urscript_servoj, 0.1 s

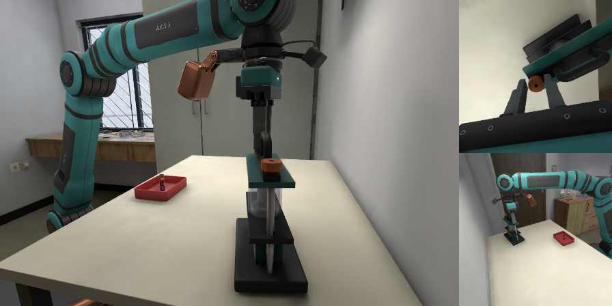R joints 11 22 65 0 93 168, 861 -154 1018, 0 0 -100, 2 -100 0, 30. Camera 961 -565 1090, -36 91 -22, 93 36 -2
servoj([0.1890, 0.3876, 1.1307, -0.0020, 1.6224, 2.9295])
rq_move(185)

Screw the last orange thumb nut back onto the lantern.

servoj([0.1897, 0.3866, 1.1313, -0.0015, 1.6194, 2.8110])
rq_move(164)
